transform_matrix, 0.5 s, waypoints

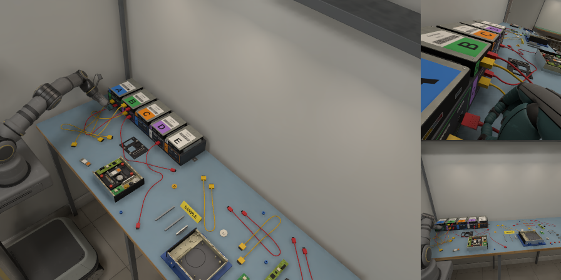R 615 141 33, 50 -4 -87, -15 -99 -4, 0, tips 14 29 91, 16 40 91, 6 37 53. Base. Camera -26 -1078 1203, 54 45 -72, 71 -70 10
matrix: 0.855 -0.149 0.497 0.615 -0.148 -0.988 -0.042 0.141 0.497 -0.038 -0.867 0.033; gripper: 0.000; thumb: 0.014 0.029 0.091; index: 0.016 0.040 0.091; middle: 0.006 0.037 0.053
base: 0.000 0.000 0.000

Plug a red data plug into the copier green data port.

matrix: 0.856 -0.149 0.496 0.612 -0.148 -0.988 -0.042 0.141 0.496 -0.037 -0.868 0.033; thumb: 0.015 0.034 0.089; index: 0.017 0.035 0.089; middle: 0.006 0.038 0.054
